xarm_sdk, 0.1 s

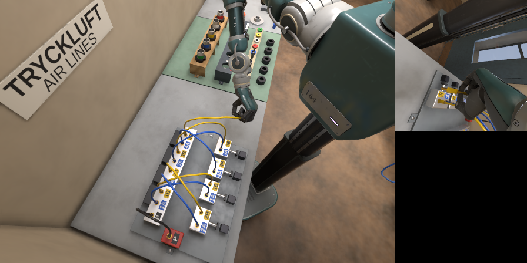R 154 -170 174, 49 22 -84, -47 88 -4, 0, tips 18 36 107, 19 53 109, 7 44 69, -10 41 62, -22 40 56. Base. Camera 476 132 821, -20 -43 -88, -92 40 2
arm.set_servo_cartesian([153.9, -170.4, 174.5, -177.0, 32.6, -150.1])
arm.set_gripper_position(0)
arm.move_thumb(17.8, 36.4, 106.8)
arm.move_index(18.9, 52.7, 108.6)
arm.move_middle(6.8, 43.8, 69.1)
arm.move_ring(-9.7, 41.2, 61.6)
arm.move_little(-21.7, 40.1, 55.7)
base.move(0.0, 0.0, 0.0)

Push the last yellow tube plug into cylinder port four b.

arm.set_servo_cartesian([164.1, -143.0, 175.1, -177.8, 34.6, -156.1])
arm.set_gripper_position(2)
arm.move_thumb(17.8, 42.4, 103.8)
arm.move_index(19.9, 46.6, 104.6)
arm.move_middle(6.7, 44.0, 69.6)
arm.move_ring(-9.7, 41.2, 61.9)
arm.move_little(-21.5, 40.1, 55.8)
base.move(0.0, 0.1, 0.0)
